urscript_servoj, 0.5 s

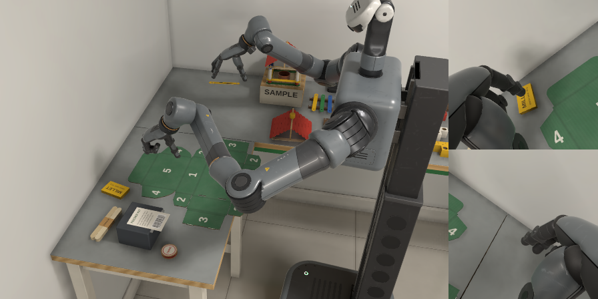R joints 21 49 -7 128 41 -97 37, 542 -271 280, 0 0 -100, 100 0 0, 96, tips 17 -13 122, 29 106 123, 6 107 125, -18 107 121. L joints 50 46 -49 99 42 -76 59, 660 133 188, -6 -7 -100, -100 -3 6, 71, tips 17 13 122, 29 -105 123, 6 -44 75, -13 -40 67. Torso joints 688. Base. Camera 82 1265 1152, 24 -76 -61, -96 -30 -1
servoj([0.3672, 0.8479, -0.1186, 2.2398, 0.7094, -1.6992, 0.6482]) # right
rq_move(0) # right
set_thumb([0.017, -0.013, 0.122]) # right
set_index([0.029, 0.106, 0.123]) # right
set_middle([0.006, 0.107, 0.125]) # right
set_ring([-0.018, 0.107, 0.121]) # right
servoj([0.8792, 0.8083, -0.8531, 1.7304, 0.7310, -1.3228, 1.0239]) # left
rq_move(67) # left
set_thumb([0.017, 0.013, 0.122]) # left
set_index([0.029, -0.105, 0.123]) # left
set_middle([0.006, -0.044, 0.075]) # left
set_ring([-0.013, -0.040, 0.067]) # left
set_torso([0.688])
set_base([0.000, 0.000, 0.0000])

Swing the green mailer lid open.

servoj([0.3645, 0.8476, -0.1185, 2.2405, 0.7086, -1.6973, 0.6481]) # right
servoj([1.0090, 0.7071, -1.0951, 1.3688, 0.6847, -1.0577, 1.0462]) # left
set_ring([-0.013, -0.039, 0.068]) # left
set_torso([0.689])
set_base([0.000, 0.000, 0.0006])
